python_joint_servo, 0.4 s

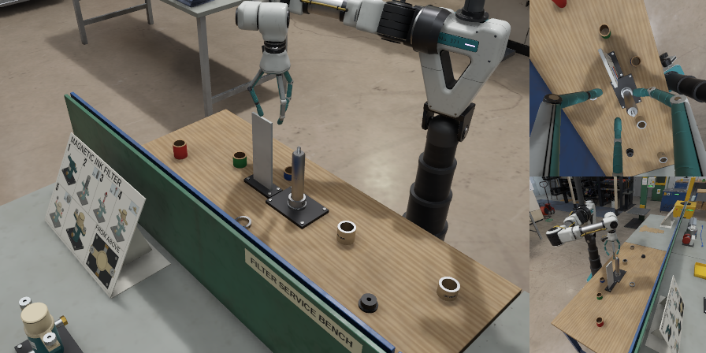R joints 114 82 -102 111 -83 99 93, 397 -383 1134, 0 1 -100, -44 90 0, 67, tips 0 -40 199, 34 20 199, -35 20 199. Torso joints 449. Base. Camera 1524 459 1968, -63 -49 -60, -61 79 -1
arm.servo_j([1.990, 1.426, -1.788, 1.929, -1.450, 1.725, 1.622])
arm.gripper.move(0.067)
arm.move_thumb(0.000, -0.040, 0.199)
arm.move_index(0.034, 0.020, 0.199)
arm.move_middle(-0.035, 0.020, 0.199)
torso.move(0.449)
base.move(0.000, 0.000, 0.000)

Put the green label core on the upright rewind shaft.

arm.servo_j([1.967, 1.575, -1.736, 1.756, -1.538, 1.791, 1.300])
arm.gripper.move(0.068)
